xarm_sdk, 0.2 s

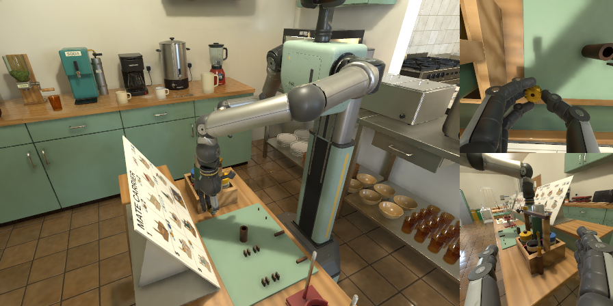R 449 -198 188, 50 87 -3, 87 -50 -1, 126, tips 0 -75 145, 23 74 147, 0 74 147, -23 74 147. L 619 171 87, -1 0 -100, 4 100 0, 23, tips 0 16 144, 23 -10 144, 0 -25 148, -23 -9 144. Base. Camera 851 810 682, -38 -79 -48, -90 43 0
right.set_servo_cartesian([448.7, -198.1, 188.0, -168.3, -88.2, 48.3])
right.set_gripper_position(850)
right.move_thumb(0.0, -75.3, 145.1)
right.move_index(23.0, 73.6, 146.7)
right.move_middle(0.0, 73.6, 146.7)
right.move_ring(-23.0, 73.6, 146.7)
left.set_servo_cartesian([618.8, 170.9, 86.9, 179.9, -0.5, 177.5])
left.set_gripper_position(152)
left.move_thumb(0.0, 15.6, 144.4)
left.move_index(23.0, -9.6, 143.9)
left.move_middle(0.0, -24.7, 148.1)
left.move_ring(-23.0, -9.2, 144.0)
base.move(0.0, 0.0, 0.0)

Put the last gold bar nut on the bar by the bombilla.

right.set_servo_cartesian([448.6, -198.2, 187.9, -168.2, -88.2, 48.2])
left.set_servo_cartesian([618.2, 171.3, 140.2, 179.9, -0.7, 177.5])
left.set_gripper_position(53)
left.move_thumb(0.0, 11.6, 142.4)
left.move_index(23.0, -12.0, 144.7)
left.move_middle(0.0, -9.8, 143.1)
left.move_ring(-23.0, -11.6, 144.8)
base.move(0.1, 0.0, 0.0)
